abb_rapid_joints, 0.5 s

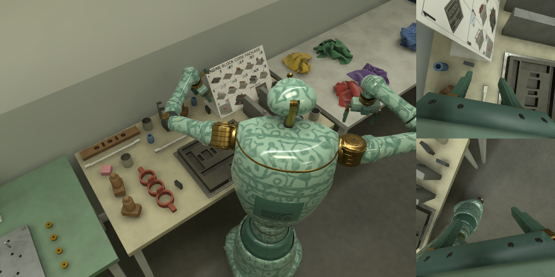R joints 89 75 -63 128 153 -137 106, 348 -333 1107, -1 -1 -100, 0 -100 1, 110. L joints 52 61 -34 86 115 -102 -4, 530 412 992, 25 -31 -92, -75 -66 1, 58. Torso joints 348. Base. Camera -797 96 2221, 63 15 -76, 19 -98 -4
T_ROB_R: MoveAbsJ [88.7,75.2,-62.8,128.2,153.2,-137.2,106.0], vmax, fine, tool0;
T_ROB_R: g_MoveTo 110.0;
T_ROB_L: MoveAbsJ [51.7,61.2,-33.6,85.6,114.6,-101.6,-4.1], vmax, fine, tool0;
T_ROB_L: g_MoveTo 58.2;
Set_torso [348.2];
Set_base [0.0,0.0,0.0];

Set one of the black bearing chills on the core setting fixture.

T_ROB_R: MoveAbsJ [88.7,75.3,-62.8,128.2,153.2,-137.2,106.0], vmax, fine, tool0;
T_ROB_L: MoveAbsJ [55.3,46.7,-32.9,57.1,103.5,-95.3,-26.7], vmax, fine, tool0;
T_ROB_L: g_MoveTo 68.2;
Set_base [0.1,-0.2,0.0];
